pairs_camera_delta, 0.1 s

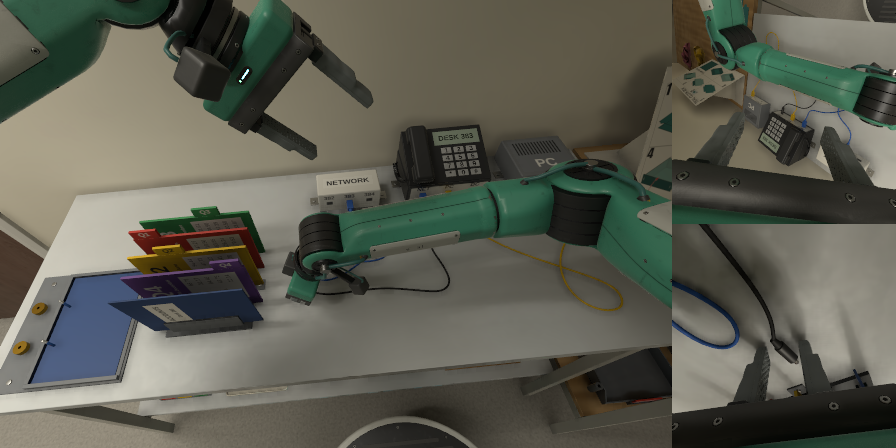R -74 134 683, -26 51 82, -26 78 -57, 31. L -4 -111 365, 73 35 58, -67 49 55, 79. Base. Camera 643, -5 -59 -80

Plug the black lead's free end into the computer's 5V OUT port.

R: position x=+0 y=+1 z=+2 | L: position x=+0 y=+0 z=+0 rotation rx=+0.0 ry=-0.1 rz=+0.0 | base forward=+0 left=+0 turn_left=+0.0
